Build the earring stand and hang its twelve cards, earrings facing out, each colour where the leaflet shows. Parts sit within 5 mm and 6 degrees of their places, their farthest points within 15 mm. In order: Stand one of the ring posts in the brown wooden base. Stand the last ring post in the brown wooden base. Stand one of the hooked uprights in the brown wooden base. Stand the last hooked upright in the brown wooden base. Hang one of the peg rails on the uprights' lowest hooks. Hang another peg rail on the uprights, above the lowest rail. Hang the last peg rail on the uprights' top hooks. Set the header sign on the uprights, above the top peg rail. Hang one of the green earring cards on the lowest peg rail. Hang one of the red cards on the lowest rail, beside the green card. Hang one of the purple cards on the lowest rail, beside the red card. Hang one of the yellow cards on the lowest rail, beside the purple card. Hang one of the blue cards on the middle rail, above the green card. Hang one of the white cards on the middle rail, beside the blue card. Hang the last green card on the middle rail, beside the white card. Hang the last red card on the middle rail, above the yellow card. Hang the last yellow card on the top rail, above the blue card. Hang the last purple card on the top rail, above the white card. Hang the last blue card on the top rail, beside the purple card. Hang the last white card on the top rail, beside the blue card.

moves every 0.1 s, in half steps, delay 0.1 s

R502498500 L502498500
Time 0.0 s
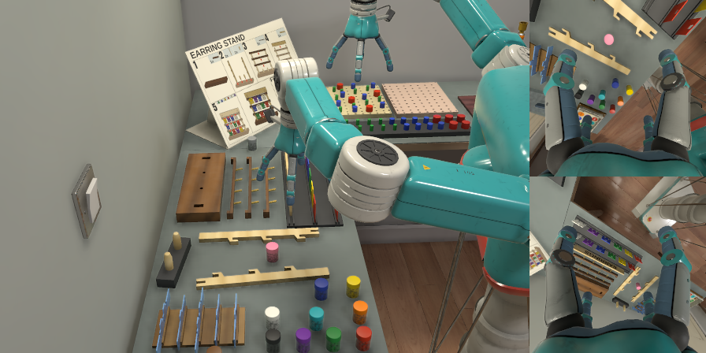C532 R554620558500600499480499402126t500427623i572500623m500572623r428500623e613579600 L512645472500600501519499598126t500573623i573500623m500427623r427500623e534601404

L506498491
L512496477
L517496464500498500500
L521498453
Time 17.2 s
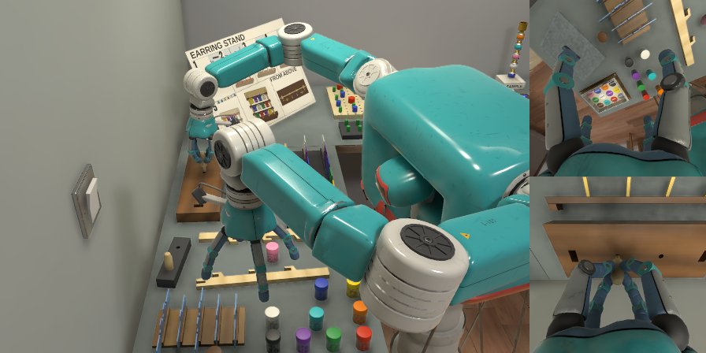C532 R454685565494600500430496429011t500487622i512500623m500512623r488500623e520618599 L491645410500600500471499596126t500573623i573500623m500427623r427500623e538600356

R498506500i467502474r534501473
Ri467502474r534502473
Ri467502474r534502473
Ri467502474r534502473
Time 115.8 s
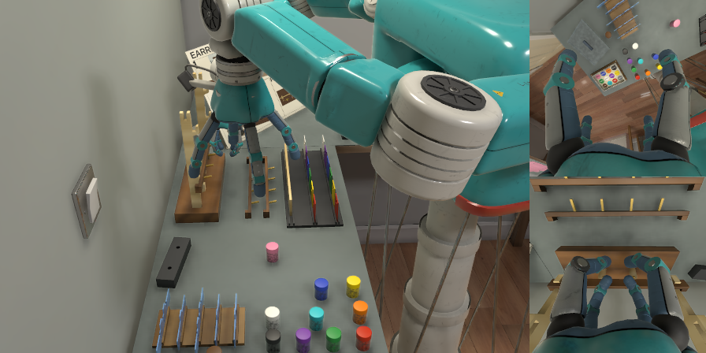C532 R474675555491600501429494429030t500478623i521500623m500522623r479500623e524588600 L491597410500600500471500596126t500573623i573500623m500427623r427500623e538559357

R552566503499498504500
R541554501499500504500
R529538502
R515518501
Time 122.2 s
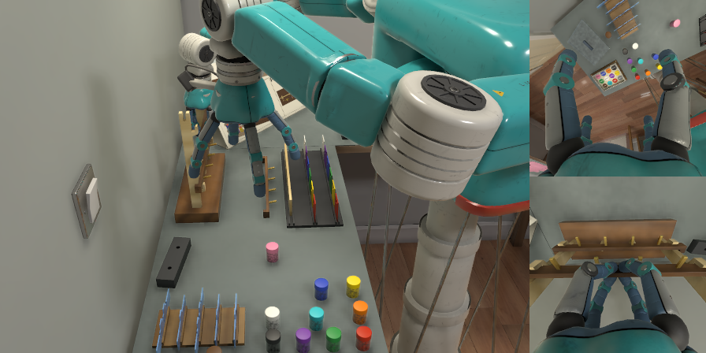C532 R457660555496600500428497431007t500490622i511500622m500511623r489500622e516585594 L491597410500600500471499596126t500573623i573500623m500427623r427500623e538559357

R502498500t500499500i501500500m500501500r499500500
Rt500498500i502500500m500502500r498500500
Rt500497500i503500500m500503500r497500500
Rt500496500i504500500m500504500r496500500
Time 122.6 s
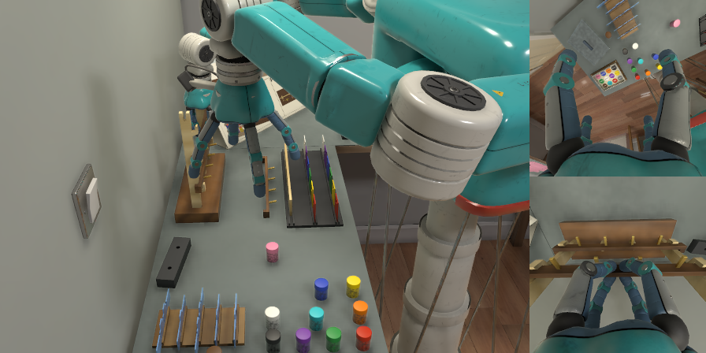C532 R457659555496600500427498431012t500487623i513500623m500513623r486500623e516585594 L491597410500600500471500596126t500573623i573500623m500427623r427500623e538559357

Rt500491500i509500500m500509500r491500500
Ri509500500m500509499r491500500
Rt500495500i505500501m500506500r495500501
Rm500502500
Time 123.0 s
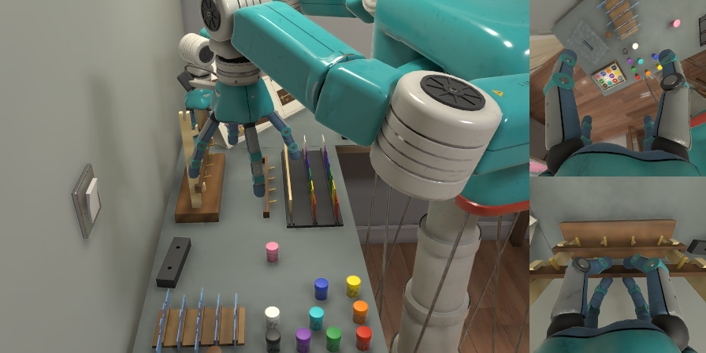C532 R457660555497600500428498431028t500479623i521500622m500521623r479500622e516586594 L491597410500600500471500596126t500573623i573500623m500427623r427500623e538559357

R502496502
R502486502r501500500
R502474502
R506458501
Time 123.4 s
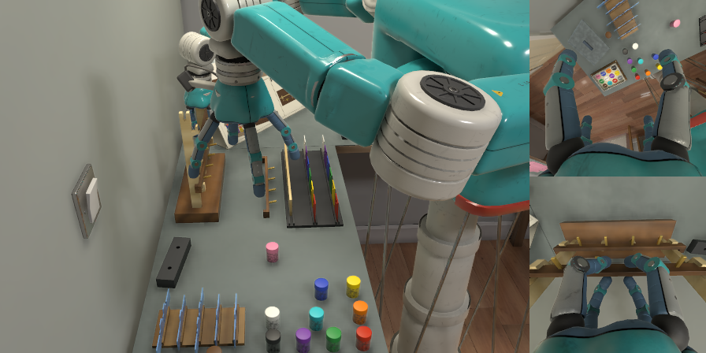C532 R457658555496600500428498431029t500479623i521500624m500522623r478500623e516585595 L491597410500600500471500596126t500573623i573500623m500427623r427500623e538559357

R514450499
R540464498501500504500e523460522
R569490498499498506500e542462534
R588522500499498506500
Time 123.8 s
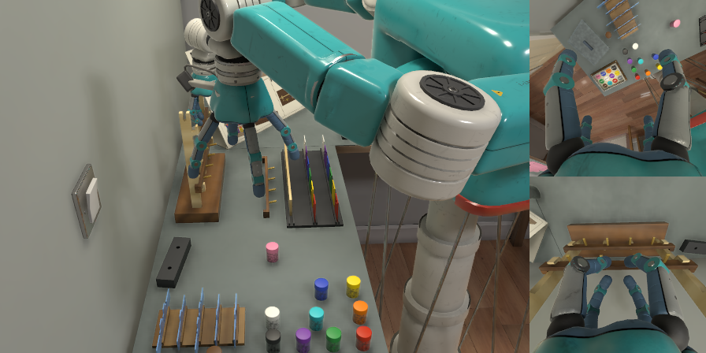C532 R462651555494600501428496431029t500479623i521500624m500521623r478500623e519579598 L491597410500600500471500596126t500573623i573500623m500427623r427500623e538559357

R592550501499498504500
R582570501499498504500
R571584499499500504500
R564590501499500504500
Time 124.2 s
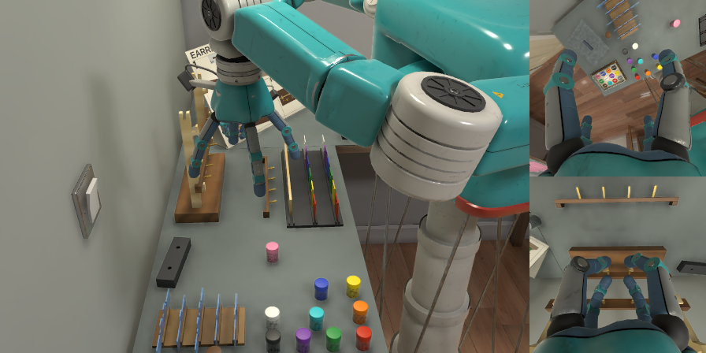C532 R480663555490600500429493430029t500479623i521500624m500521623r478500623e528577604 L491597410500600501471499596126t500573623i573500623m500427623r427500623e538559357

R560590502499498504500
R555590501501498504500
R551586499501500504500
R541568500
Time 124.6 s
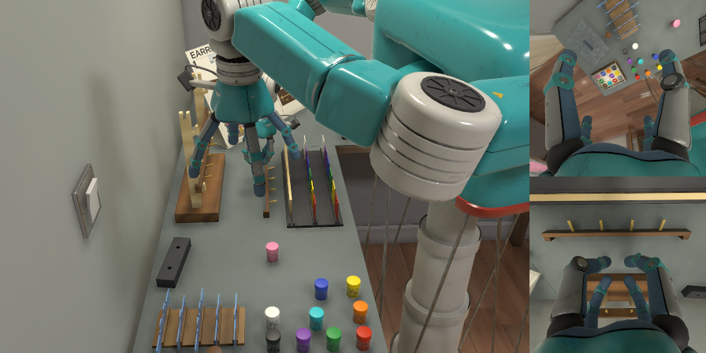C532 R493683555487599500430491429029t500479623i521500624m500521623r479500623e531586605 L491597410500600500471499596126t500573623i573500623m500427623r427500623e538559357

R529546500500500502500
R515522501
R506506501
hold
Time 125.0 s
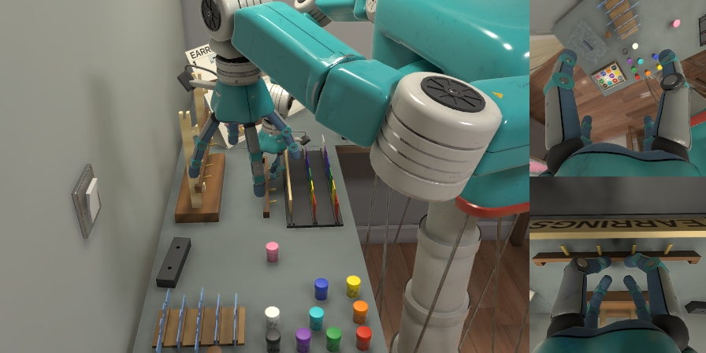C532 R498692555486599500430490429029t500479623i521500624m500521623r479500623e534594604 L491597410500600500471499596126t500573623i573500623m500427623r427500623e538559357

hold
R500516502500498500500t500502499i496500499m500497499r503500499
R498532502t500506498i491500496m500492497r509500497
R500538502t500502499i497500499m500498499r503500499
R500532500t500504498i493500497m500494497r507500497
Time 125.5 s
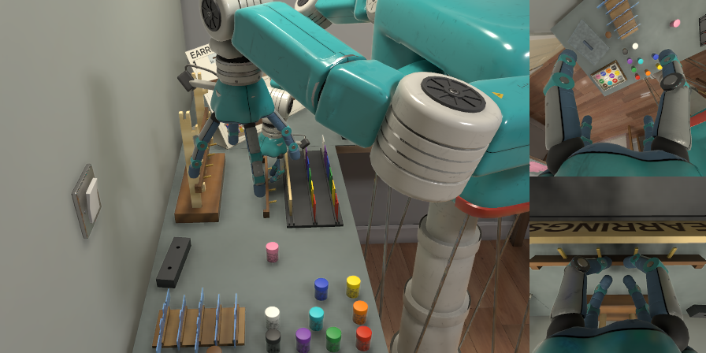C532 R497695555486599500430490429025t500480622i518500623m500519622r481500623e533596604 L491597410500600500471499596126t500573623i573500623m500427623r427500623e538559357

R500518500t500498502i504500502m500503502r497500502
R500504500t500498502
hold
Rt500499500
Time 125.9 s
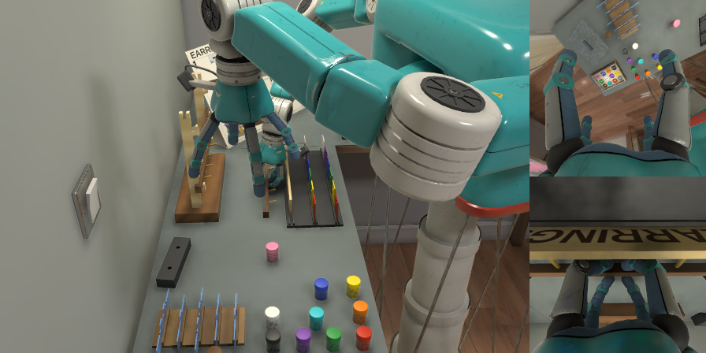C532 R497700556486599500430490429023t500481623i517500622m500518622r483500623e534600603 L491597410500600500471499596126t500573623i573500623m500427623r427500623e538559357

Rt500505500i496500500m500497500r504500500
Rt500506500i495500500m500495500r506500500
Ri495500500
Rt500506500i495500500m500495500r506500500
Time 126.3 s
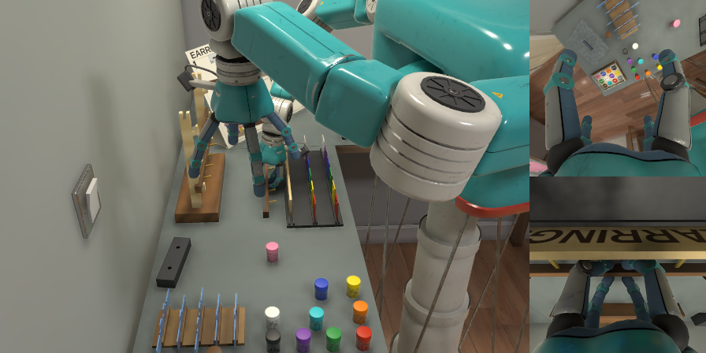C532 R497700555486599500430490429018t500485624i516500623m500517623r485500624e533600603 L491597410500600500471500596126t500573623i573500623m500427623r427500623e538559357

Rt500506500i495500500m500495500r506500500
Rt500501499i495500500m500495500r501500499
Rt500506497i493500497m500493497r509500496
Rt500515490i480500487m500480487r522500485
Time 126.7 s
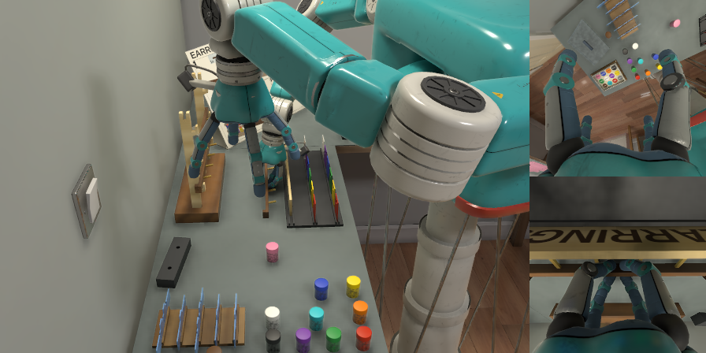C532 R497700555486599500430490429013t500487624i513500624m500514624r486500624e533600603 L491597410500600500471499596126t500573623i573500623m500427623r427500623e538559357

Rt500524484i470500476m500470476r533500475
Rt500525483i468500473m500468474r534500472
Rm500470475
Rt500523484
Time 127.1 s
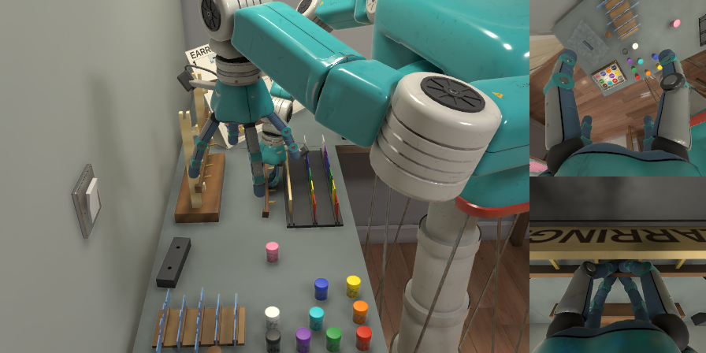C532 R497700555486599500430490429008t500490622i511500623m500511622r489500623e533600603 L491597410500600500471500596126t500573623i573500623m500427623r427500623e538559357

R502494500r533500474
R502478500
R500456502
R494430501500500498500
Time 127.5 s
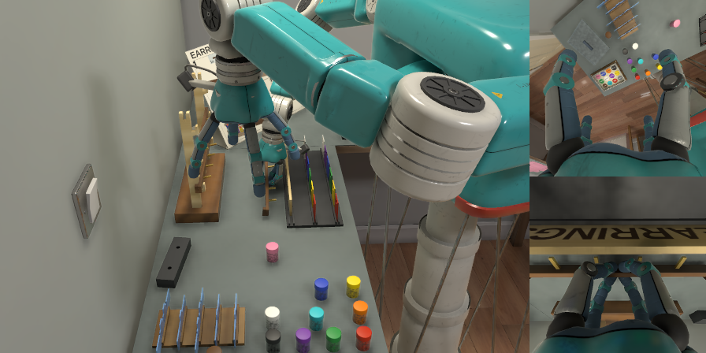C532 R497697555486599500430490429008t500490622i511500623m500511622r489500623e534599603 L491597410500600500471500596126t500573623i573500623m500427623r427500623e538559357

R488412501
R476402501502500498500
R467402501501500496500
R461404500499500496500
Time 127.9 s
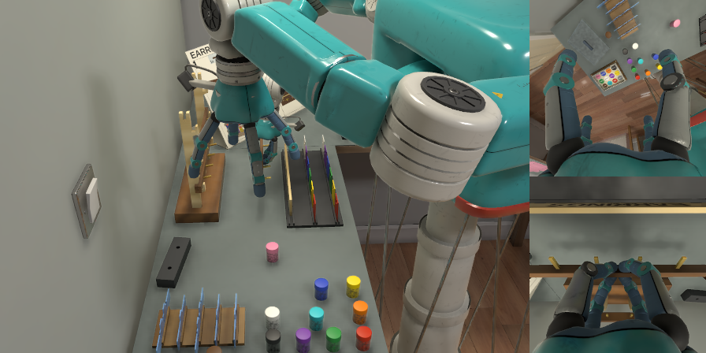C532 R493679555487599501430492429008t500490622i511500623m500511622r489500623e533586605 L491597410500600500471500596126t500573623i573500623m500427623r427500623e538559357

R457406501
R453406502500502498500
R451408500499502496500
R451410500
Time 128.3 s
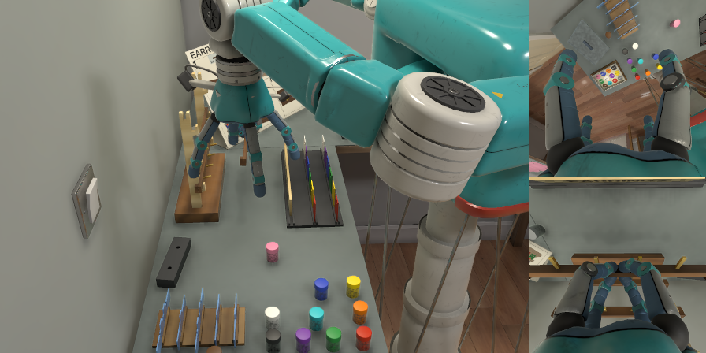C532 R484659555490599500429493430008t500490622i511500623m500511622r489500623e531575605 L491597410500600500471500596126t500573623i573500623m500427623r427500623e538559357

R449410501499500496500e483470489
R449412501499500496500
R451418500499502496500
R457438499499502496500
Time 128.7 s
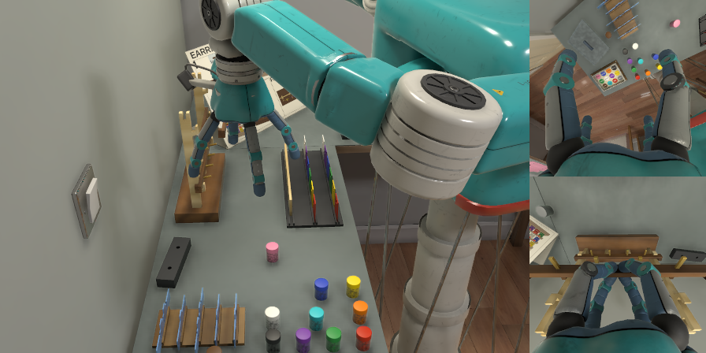C532 R472640555493600499429494430008t500490622i511500623m500511622r489500623e528568604 L491597410500600500471500596126t500573623i573500623m500427623r427500623e538559357

R459456499499502496500
R459478500
R462490502
R478498501
